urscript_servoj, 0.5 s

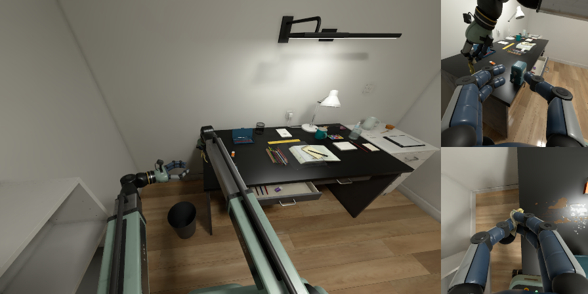R joints -13 97 273 1 -64 105, 849 18 932, 52 14 -84, 1 -99 -16, 0, tips 0 -7 146, 12 6 148, -12 5 147. L joints 19 88 56 80 -82 -1, 608 111 997, 44 -88 -17, -89 -45 0, 30, tips 0 24 146, 12 -23 146, -12 -23 146. Torso joints 549. Camera 47 -9 1535, 80 -9 -60, -11 -99 0
servoj([-0.2248, 1.6853, 0.273, 0.0239, -1.1108, 1.8296]) # right
rq_move(255) # right
set_thumb([0.000, -0.007, 0.146]) # right
set_index([0.012, 0.006, 0.148]) # right
set_middle([-0.012, 0.005, 0.147]) # right
servoj([0.3328, 1.5316, 0.056, 1.4000, -1.4327, -0.0199]) # left
rq_move(194) # left
set_thumb([0.000, 0.024, 0.146]) # left
set_index([0.012, -0.023, 0.146]) # left
set_middle([-0.012, -0.023, 0.146]) # left
set_torso([0.549])

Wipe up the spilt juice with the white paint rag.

servoj([-0.2163, 1.5937, 0.263, 0.0152, -0.8393, 1.7751]) # right
set_thumb([0.000, 0.005, 0.141]) # right
set_index([0.012, -0.005, 0.143]) # right
set_middle([-0.012, -0.003, 0.143]) # right
rq_move(193) # left
set_thumb([0.000, 0.025, 0.145]) # left
